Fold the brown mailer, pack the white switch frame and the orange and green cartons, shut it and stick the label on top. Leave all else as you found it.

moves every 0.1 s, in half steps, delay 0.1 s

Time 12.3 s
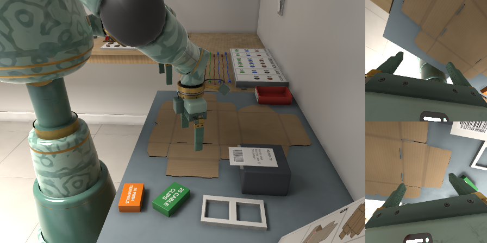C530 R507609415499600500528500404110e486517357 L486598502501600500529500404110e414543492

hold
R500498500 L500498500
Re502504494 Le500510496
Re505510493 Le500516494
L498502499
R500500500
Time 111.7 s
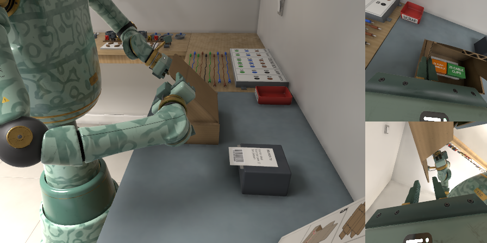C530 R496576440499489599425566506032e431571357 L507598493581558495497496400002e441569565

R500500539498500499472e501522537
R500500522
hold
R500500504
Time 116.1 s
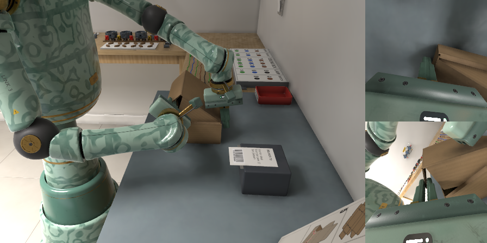C530 R493596447498510599574567495012e423585380 L537618446516599499402516508000e480545496

hold
R502500501496506499505
R504504500477526500500
R505508498457546501503
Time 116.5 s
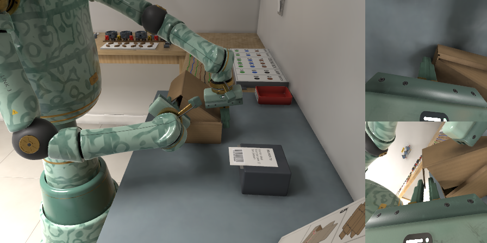C530 R493596447499511599574567493014e423585380 L537618446516599499402516508000e480545496

R502506494448558502500e418514501
R502502494446562501504
R502500494449560500500e441516548
R504498491455556500514
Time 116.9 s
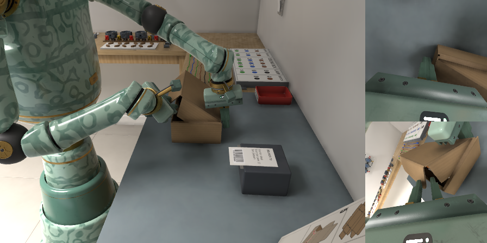C530 R494598447539549578557554438022e407587380 L537618446516599499402516508000e480545496

R513502483461550490500
R522508481469540475510
R528516483479524460500 L499500497499500497500
R528518487488508453500 L501500498500500496500
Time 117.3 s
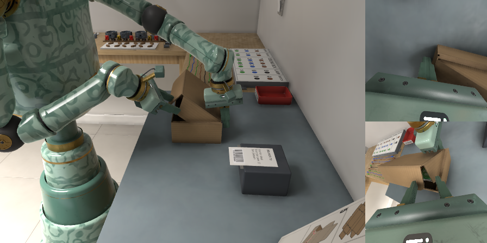C530 R497598444567557547537530412047e397590394 L537618446516599499402516507000e480545496

R526518488493502467500 L501500498499500491500
R523518489 L503500499500500487500
R517520496 L504500501499500480500
R507522498 L506500500499500474500
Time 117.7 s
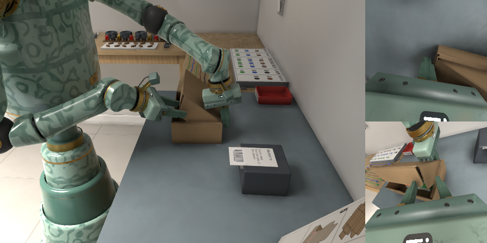C530 R501601442578545544540519410047e392589391 L538617445523597498403523507000e480546499

R498520499 L506502500498502471500
R494516500 L509502499497502469500e503508533
R489516500 L508504501497500469500e502508529
R487514501 L510504502497500469500
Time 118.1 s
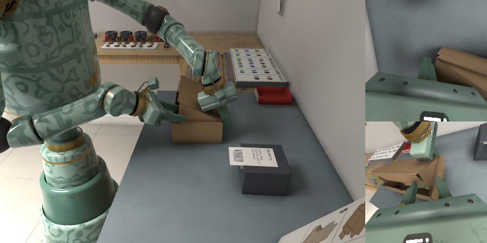C530 R500604442578545544540519410046e391589391 L540616445541591497409542506000e481547506

R482502496 L510502502499500468500
R478490485498500499500 L509500499499502468500
R471484468491498496500 L507496498497502467500
R468480454481496493500 L506494500497500467500
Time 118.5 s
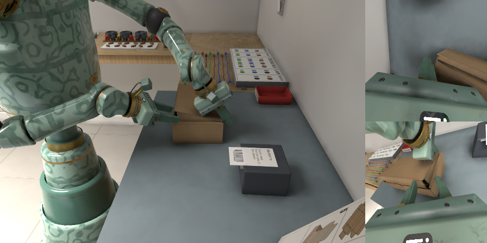C530 R496604440578545544540519410046e386588389 L541615445557582496418557506000e481549510

R489486445463494486500 L506490500499500468500
R514494441446490480497 L506490500499502470500
R528500438439488479500 L506492500498502471500
R531502435438490479497 L506488502498500478500
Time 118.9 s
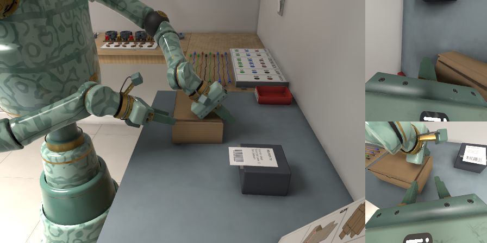C530 R493601429581547536545491411043e384586380 L542613445573568494432573505000e479552512

R531500435438490477500 L500464504500498504500
R530498437438490477500 L495440509503498533500e527454519
R530498437438490477500 L484434526505500549500e533440532
R530500438438490477496 L474444548505500555500
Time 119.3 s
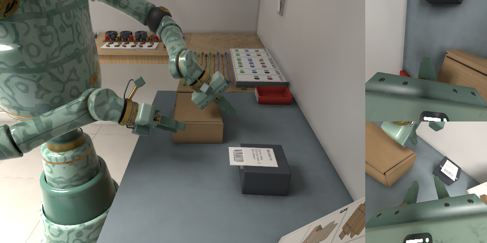C530 R501601413587545519545440434040e389583370 L542604446567574495426567505000e482549515

R532498444438490477500 L466456568504500557500
R535500447440490477500 L462466584504500557500
R541506453442490478500 L460472590505500555500
R549512461446490480500 L459472587506502553500
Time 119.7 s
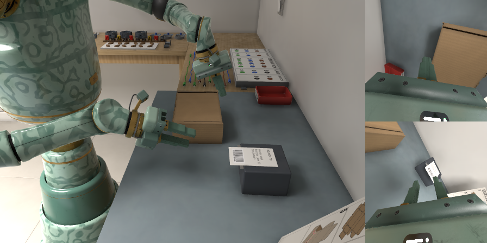C530 R508602402593536509537413468036e393581363 L535596459537593497407537506000e486539527

R558520471457492484500 L462474578504500546500
R558524481472496489497 L472478564502500539500
R537516493487498495500 L483486539502500524500
L492494514
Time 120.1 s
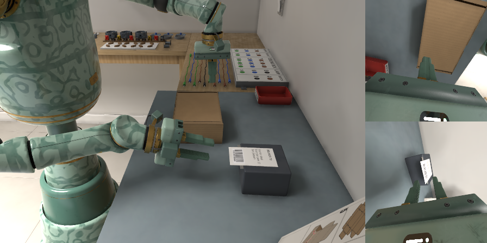C530 R521606395596526505526404501033e401582364 L527591476502600499400502508000e486534537

R499500502 L497498503501500503500
hold
L500498500
hold
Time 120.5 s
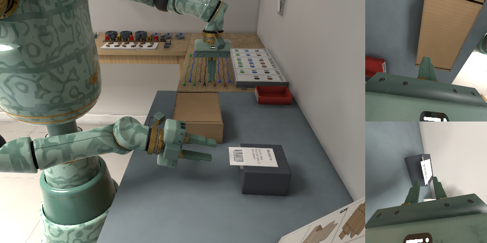C530 R521606396596526505526404501033e403582364 L526590477500600499400500508000e486533537

hold
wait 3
R499500497
hold
hold
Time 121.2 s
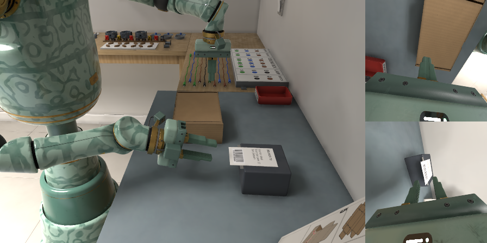C530 R521606395596526505526404501033e403582364 L527590477500600500400500508000e486533537

hold
R530508500500500500497
R558516500
R564518501500500500496
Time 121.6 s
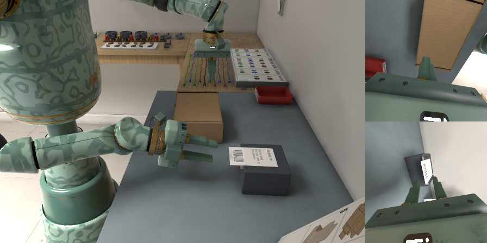C530 R524607395596526505526403501030e405582365 L526590477500600500400500508000e486533537

R551514502
R527506502
hold
hold
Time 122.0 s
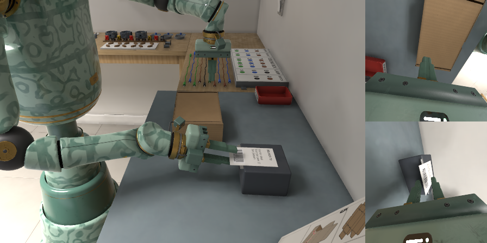C530 R534610396596526505526403501026e414583369 L527590477500600500400500508000e486533537

R498500499500500500474
hold
hold
hold
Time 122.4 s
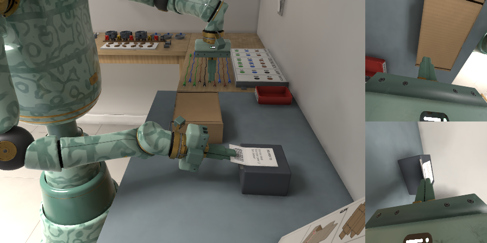C530 R535610396597525505525403501000e414583369 L526590477500600500400500508000e486533537

L500500500
hold
R496502500
R478496502
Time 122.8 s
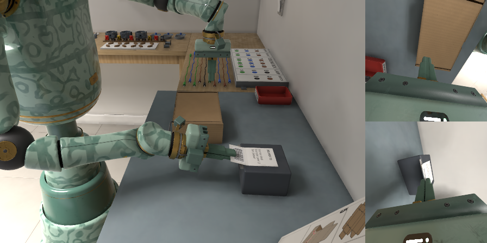C530 R535610396597525505525403500000e414583370 L526590477500600500400500508000e486533537

R454484504
R427464507
R419450510
R420446519
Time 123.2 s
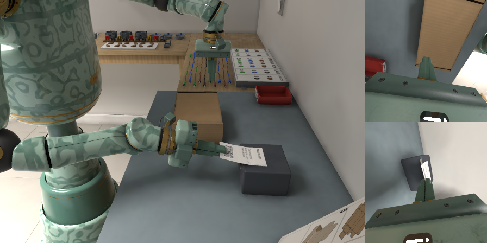C530 R526606396596526505526403501000e407582366 L526590477500600500400500508000e486533537

R428448533
R448462559499498497500
R468476584
R485488597500498500500
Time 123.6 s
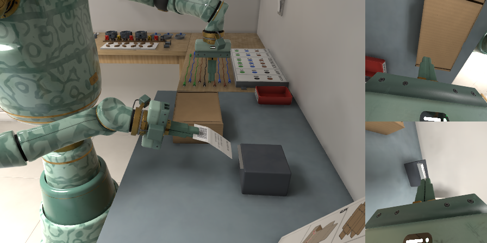C530 R511596404596526506526403501000e396582364 L526590477500600500400500508000e486533537

R494494602e514528571
R498498602e516524577
R496498601501498498500
R495498603
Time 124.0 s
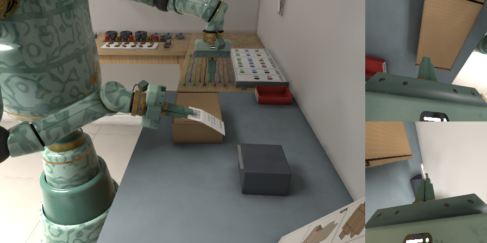C530 R509594425596526506526403502000e397588380 L527590477500600500400500508000e486533537

R495498603500498500500
R497498599
R496498595500498500500
R495498586500496500500
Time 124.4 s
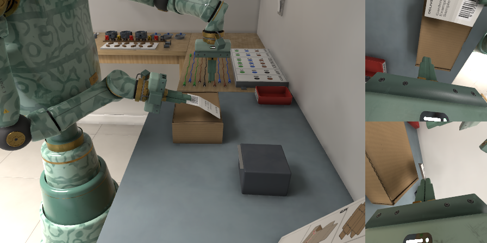C530 R508594448596526507526403502000e399590398 L527590477500600500400500508000e486533537

R495498571e519498539
R498498540e518500515
R500500513e509500504
hold
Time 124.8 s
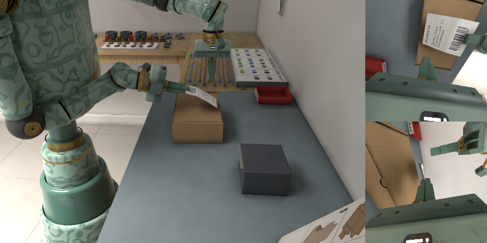C530 R507594462596526509525403503000e402590408 L526590477500600500400500508000e486533537

hold
R498516499
R498534499 L498504495
R492538499 L494520464500498500500
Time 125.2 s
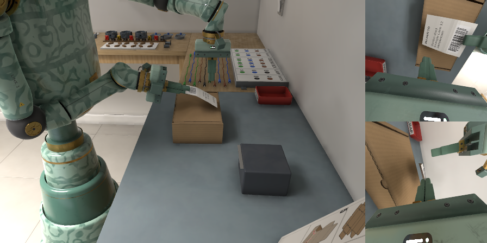C530 R507595463596526509525403503000e403590407 L526590477500600500400500508000e486533537

R485534499 L490538434500496500500
R485528499 L489554432500496500500
R489524500 L490564447501496498500
R495516502 L492562471
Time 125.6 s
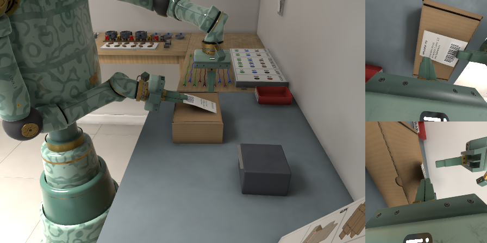C530 R505603462596526509525403503000e401590406 L525598466499600500400499506000e486537527

R497510501 L493554489
L497538497
R500502500 L498520499500500500500
L500512500
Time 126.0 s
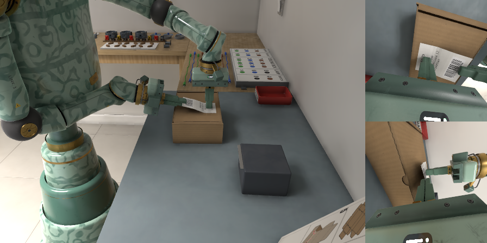C530 R504605463596526509526403503000e400590406 L524609462500600500400500504000e484543522

hold
hold
R500500500500500500516
hold
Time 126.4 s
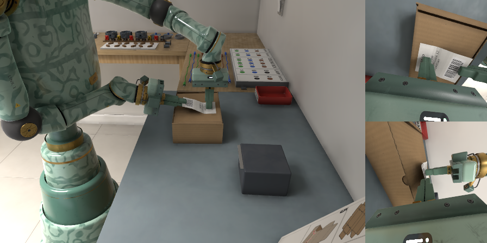C530 R504605462596526509525403502000e400590406 L524609462500600500400500505000e484543522

hold
R500498500
R494498500
R465494502
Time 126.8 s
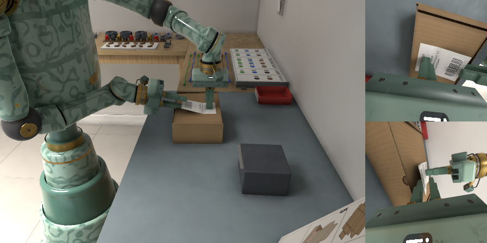C530 R504605463596525509525403502016e400590406 L524609462500600500400500505000e484543522

R438490496500500500512 L500510500
R432488470
R443486440500500500516 L498508499
R463484416e459492421 L497496501
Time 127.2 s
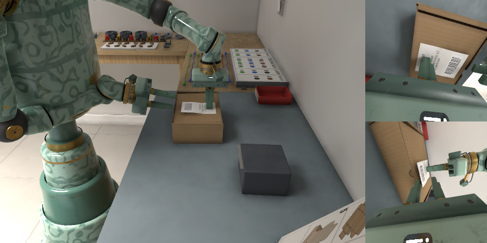C530 R493604460596526509526403502028e391589402 L524609462500600500400500505000e484543521

R479482402500500500515e472488410 L489484500
R486482401e475480412 L461484502
R485484404498500499511e476474416 L436496506
R487484416e479474426 L451514505
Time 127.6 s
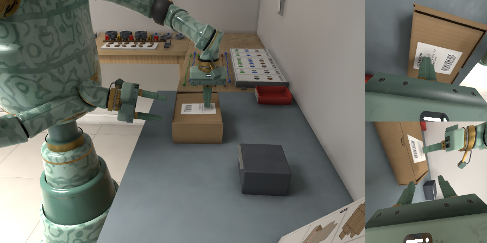C530 R487601443596526510526404502059e383586384 L522608462500600500400500504000e484543525

R490488430e484476441 L480526501
R497494458e492484465 L496520499
L498510499
L498498499
